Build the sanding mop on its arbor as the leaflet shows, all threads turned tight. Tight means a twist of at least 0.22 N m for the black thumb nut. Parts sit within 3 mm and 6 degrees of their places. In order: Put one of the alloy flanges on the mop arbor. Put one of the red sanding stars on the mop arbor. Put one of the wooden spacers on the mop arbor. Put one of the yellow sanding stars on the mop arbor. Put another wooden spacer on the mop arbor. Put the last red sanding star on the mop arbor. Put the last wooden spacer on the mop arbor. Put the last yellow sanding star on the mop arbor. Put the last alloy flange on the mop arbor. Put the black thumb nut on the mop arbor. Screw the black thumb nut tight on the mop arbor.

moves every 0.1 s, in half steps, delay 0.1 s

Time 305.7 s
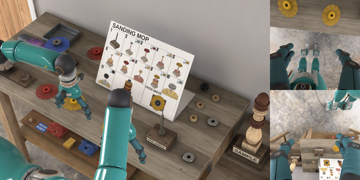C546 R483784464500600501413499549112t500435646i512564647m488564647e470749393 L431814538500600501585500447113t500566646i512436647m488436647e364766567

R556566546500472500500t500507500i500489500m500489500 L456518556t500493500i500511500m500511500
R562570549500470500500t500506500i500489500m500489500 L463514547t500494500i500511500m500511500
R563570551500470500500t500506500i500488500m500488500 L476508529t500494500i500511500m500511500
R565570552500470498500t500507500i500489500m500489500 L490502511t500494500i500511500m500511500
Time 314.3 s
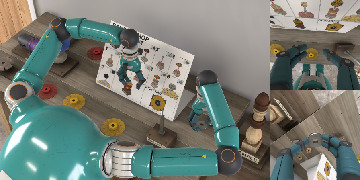C546 R556831528499600500409499458033t500475645i512525646m488525646e562789455 L489818575500600500582500443042t500530645i512471646m488471646e418769602

B518489497
B508495499
hold
hold
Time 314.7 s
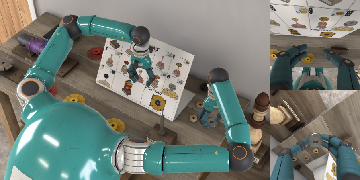C546 R563831530499600500409499458033t500475645i512525646m488525646e571789458 L497818578500600499582500442042t500530645i512471646m488471646e428769606

hold
hold
hold
hold
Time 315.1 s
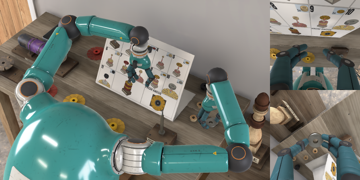C546 R563830530499600500409499458033t500475645i512525646m488525646e571789458 L496818577500600500582500442042t500530645i512471646m488471646e428769606

hold
R496486501
R487470504e500486512
R468458512e499470518
R447454517e498466530 Le498494498
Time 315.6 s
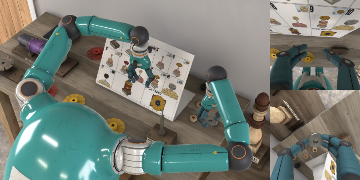C546 R561827530499600500409499458033t500475645i512525646m488525646e571788459 L496818577500600500582500442042t500530645i512471646m488471646e428769606

R430450524e498464542 Le500496498
R419452527500500500500e495462552
R413450528e492456553
R409458527e490458557
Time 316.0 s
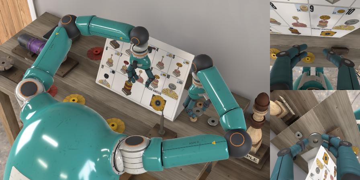C546 R547817535500600500409500458033t500475645i512525646m488525646e571780467 L496818577500600500582500442042t500530645i512471646m488471646e428769606

R407466527e487464565
R407474527e481458564
R414486524502500500500e479466560
R424498520e482484556
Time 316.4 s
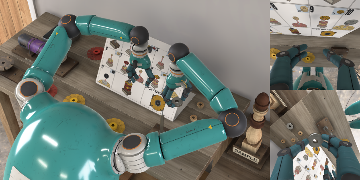C546 R527809541500600500409500458033t500475645i512525646m488525646e567771481 L496818577500600500582500442042t500530645i512471646m488471646e428768606

R443510514
R462516509
R483512504
hold
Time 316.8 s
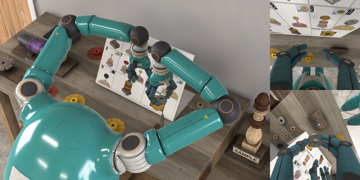C546 R514810544500600500409500458033t500475645i512525646m488525646e564769491 L496818577500600500582500442042t500530645i512471646m488471646e428769606

R500500500
hold
hold
hold
R503502482
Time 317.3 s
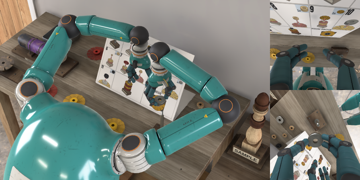C546 R513811544500600500409500458033t500475645i512525646m488525646e564769491 L496818577500600500582500442042t500530645i512471646m488471646e428769606

R507504465
R508508457
R508514459498500498500
R504522474
